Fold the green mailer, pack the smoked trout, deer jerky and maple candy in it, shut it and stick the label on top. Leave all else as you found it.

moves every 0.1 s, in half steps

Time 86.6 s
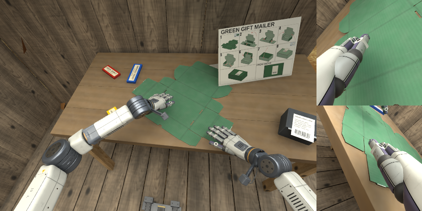C553 R549684323484596523445472579029t556604574i527644597m505653602r482645597l460623585e591633216 L482673369505600505451506413030t555396574i527356596m504347603r482353596l460377585e396638305

R480498490 L562464492489468510500
L539478494494480506500
L515492498
L499500502
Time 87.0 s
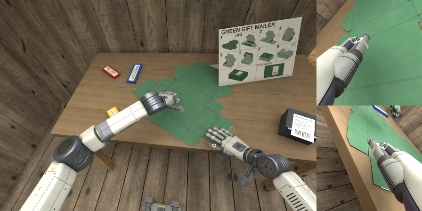C553 R546683322484596521442473577029t556604574i527644597m505653602r482645597l460623585e591632217 L490668368500600500465500406030t555396574i527356596m504346602r482353596l460377585e409632306

hold
hold
hold
hold
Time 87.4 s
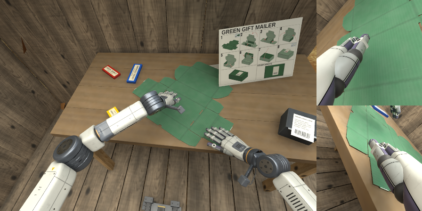C553 R546683322484596521442473577029t556604574i527644597m505653602r482645597l460623585e591632217 L491667368500600500465500406030t555396574i527356596m504346602r482353596l460377585e409632306

L499502502
hold
hold
L503500499
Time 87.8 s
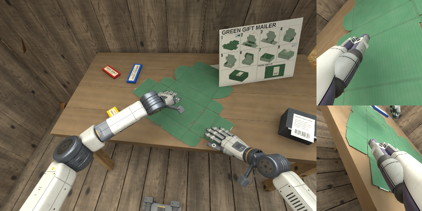C553 R546683322484596521442473577029t556604574i527644597m505653602r482645597l460623585e591632217 L490668368500600500465500406030t555396574i527356596m504346602r482353596l460377585e409633306

hold
L500500500
Lt501500500i500501501
Lt513510506i499506507m500503503
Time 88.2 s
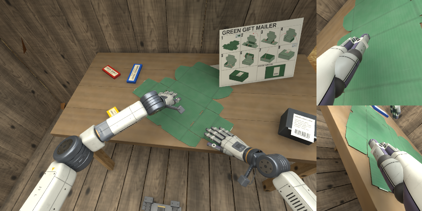C553 R546683322484596521442473577029t556604574i527644597m505653602r482645597l460623585e591632217 L491668368500600500465500406030t557396574i527357597m504347602r482353596l460377585e409633305

Lt523535522i497517517m500512511r501504505l501501502
Lt511565539i496526521m500528518r503518516l504505506
Lt475585544i496526518m500539518r505533523l507511512
Lt445579527r504531518l509512512
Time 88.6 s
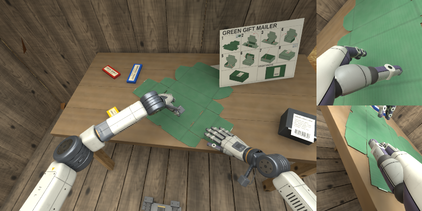C553 R546683322484596521442473577029t556604574i527644597m505653602r482645597l460623585e591632217 L491668368500600500465500406074t559473621i522385620m504383623r486379616l466385594e409633305

Lt453551509i498512505m500516504l507512510
Lt470526498i499507503m500507501r501509503
Lt486511497l502505503
Ll501501501
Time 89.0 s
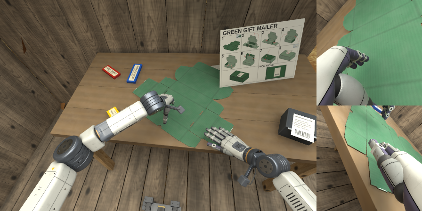C553 R546683322484596521442473577029t556604574i527644597m505653602r482645597l460623585e591632217 L490668368500600500465500406096t517511623i521394624m504393625r488393622l471396602e409633305

Ll501502501 B505500500
Ll501501501 B516501500
Ll500499500 B530501500
Ll500499500 B543499500
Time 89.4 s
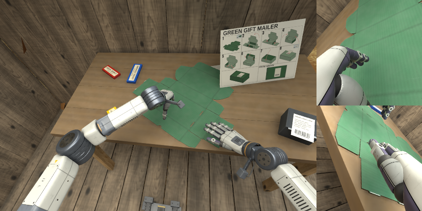C553 R547683330484596522442473577029t556604574i527644597m505653602r482645597l460623585e592632223 L491667376500600501465501406096t515513623i521394624m504393625r488393622l472396602e410633312

B553500500
B559501500
B560500500
B557500500
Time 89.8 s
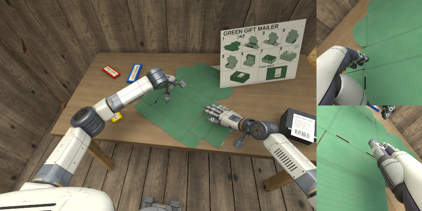C553 R551683356484596521442473577029t556604574i527644597m505653602r482645597l460623585e596632248 L496668402500600500465500406096t515513623i521394624m504393625r488393622l472396602e414633337

B551500500
B542500500
B529500500
B516500500
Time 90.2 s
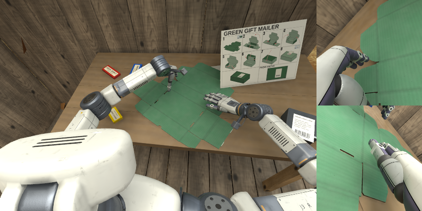C553 R554684373484596521442473577029t556604574i527644597m505653602r482645597l460623585e599632267 L498668419500600500465500406096t515513623i521394624m504393625r488393622l472396602e417633355

hold
hold
hold
hold
